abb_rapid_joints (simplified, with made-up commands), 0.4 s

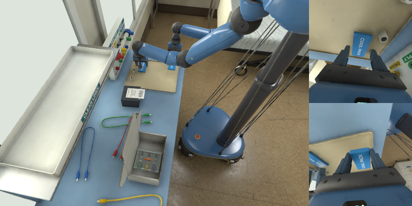R joints -26 22 74 20 -96 -90, 483 65 911, -16 30 -94, -88 -47 0, 55. L joints 9 30 59 19 -82 -70, 641 233 899, 17 -30 -94, 86 51 0, 62. Torso joints 786. Base. Camera -78 983 1860, 36 -45 -81, -78 -63 1
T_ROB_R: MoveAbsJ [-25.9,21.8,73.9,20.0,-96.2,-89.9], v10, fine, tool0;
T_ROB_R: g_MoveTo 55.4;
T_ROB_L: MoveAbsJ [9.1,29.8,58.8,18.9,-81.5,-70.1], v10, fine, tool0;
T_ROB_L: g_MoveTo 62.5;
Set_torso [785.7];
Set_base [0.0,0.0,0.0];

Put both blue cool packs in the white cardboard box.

T_ROB_R: MoveAbsJ [-25.9,21.8,73.9,20.1,-96.3,-90.0], v10, fine, tool0;
T_ROB_R: g_MoveTo 49.5;
T_ROB_L: MoveAbsJ [9.1,31.2,51.6,19.2,-76.1,-72.0], v80, fine, tool0;
Set_base [-0.1,-0.1,0.0];
